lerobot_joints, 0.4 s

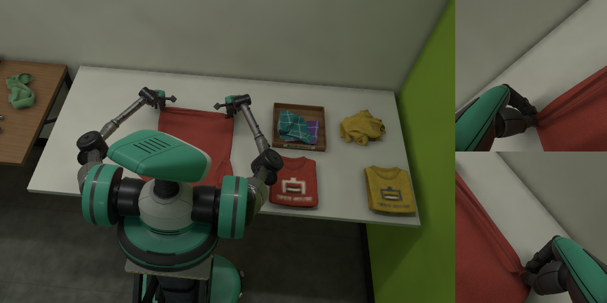R joints 68 23 -55 57 53 -55 6, 700 -142 824, -1 1 -100, 94 35 0, 0, tips 16 40 125, 21 50 125, 5 48 126, -13 48 122, -28 50 110. L joints 72 29 -67 63 45 -56 37, 699 184 823, 1 0 -100, -100 0 -1, 0, tips 15 -47 124, 23 -56 127, 8 -57 128, -12 -47 121, -28 -49 110. Torso joints 230. Base. Camera -514 -212 2262, 57 3 -82, 9 -100 2
{"right_j1.pos": 68.3, "right_j2.pos": 22.9, "right_j3.pos": -55.0, "right_j4.pos": 57.3, "right_j5.pos": 52.6, "right_j6.pos": -55.4, "right_j7.pos": 6.0, "right_grip.pos": 0, "right_thumb_x.pos": 15.6, "right_thumb_y.pos": 39.6, "right_thumb_z.pos": 124.6, "right_index_x.pos": 20.6, "right_index_y.pos": 49.8, "right_index_z.pos": 125.5, "right_middle_x.pos": 4.9, "right_middle_y.pos": 48.2, "right_middle_z.pos": 126.1, "right_ring_x.pos": -12.8, "right_ring_y.pos": 48.4, "right_ring_z.pos": 122.0, "right_little_x.pos": -28.2, "right_little_y.pos": 50.0, "right_little_z.pos": 109.7, "left_j1.pos": 72.3, "left_j2.pos": 29.3, "left_j3.pos": -67.4, "left_j4.pos": 63.4, "left_j5.pos": 44.6, "left_j6.pos": -56.5, "left_j7.pos": 37.2, "left_grip.pos": 0, "left_thumb_x.pos": 15.4, "left_thumb_y.pos": -47.5, "left_thumb_z.pos": 124.3, "left_index_x.pos": 22.7, "left_index_y.pos": -56.2, "left_index_z.pos": 127.0, "left_middle_x.pos": 7.9, "left_middle_y.pos": -57.1, "left_middle_z.pos": 128.1, "left_ring_x.pos": -12.2, "left_ring_y.pos": -47.2, "left_ring_z.pos": 121.5, "left_little_x.pos": -27.6, "left_little_y.pos": -48.6, "left_little_z.pos": 109.7, "t1.pos": 230.3, "forward.pos": 0.0, "left.pos": 0.0, "turn_left.pos": 0.0}

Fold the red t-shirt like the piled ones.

{"right_j1.pos": 68.3, "right_j2.pos": 22.9, "right_j3.pos": -55.0, "right_j4.pos": 57.3, "right_j5.pos": 52.6, "right_j6.pos": -55.4, "right_j7.pos": 6.0, "right_grip.pos": 35, "right_thumb_x.pos": 15.1, "right_thumb_y.pos": 21.0, "right_thumb_z.pos": 124.0, "right_index_x.pos": 22.0, "right_index_y.pos": 73.2, "right_index_z.pos": 124.6, "right_middle_x.pos": 3.8, "right_middle_y.pos": 71.0, "right_middle_z.pos": 124.7, "right_ring_x.pos": -12.0, "right_ring_y.pos": 67.6, "right_ring_z.pos": 120.9, "right_little_x.pos": -28.3, "right_little_y.pos": 68.9, "right_little_z.pos": 109.4, "left_j1.pos": 72.3, "left_j2.pos": 29.2, "left_j3.pos": -67.4, "left_j4.pos": 63.4, "left_j5.pos": 44.6, "left_j6.pos": -56.5, "left_j7.pos": 37.2, "left_grip.pos": 0, "left_thumb_x.pos": 21.4, "left_thumb_y.pos": -87.8, "left_thumb_z.pos": 100.1, "left_index_x.pos": 18.9, "left_index_y.pos": -29.5, "left_index_z.pos": 114.3, "left_middle_x.pos": 5.3, "left_middle_y.pos": -39.1, "left_middle_z.pos": 118.5, "left_ring_x.pos": -12.2, "left_ring_y.pos": -47.3, "left_ring_z.pos": 121.4, "left_little_x.pos": -27.7, "left_little_y.pos": -48.5, "left_little_z.pos": 109.7, "t1.pos": 230.3, "forward.pos": 0.0, "left.pos": 0.0, "turn_left.pos": 0.0}
